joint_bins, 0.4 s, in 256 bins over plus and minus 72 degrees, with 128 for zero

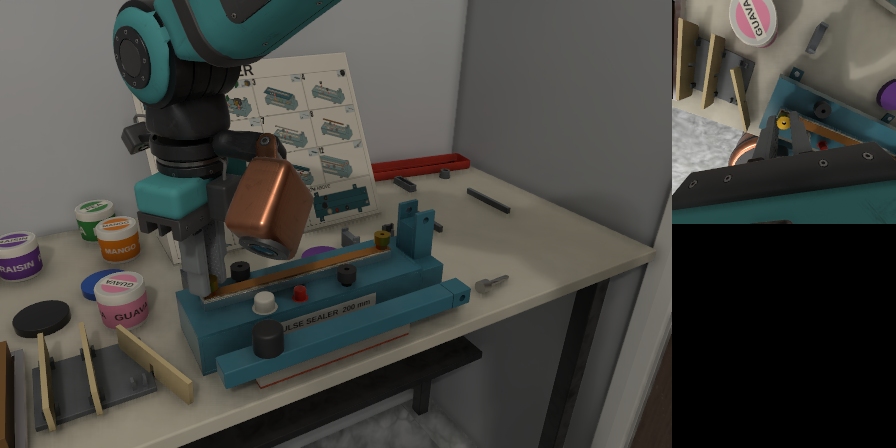R joints -35 0 118 0 61 165, 513 316 87, 0 0 -100, 77 -64 0, 17. Camera 33 313 379, 86 -24 -45, -27 -96 0

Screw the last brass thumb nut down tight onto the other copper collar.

128 128 128 128 128 92 75
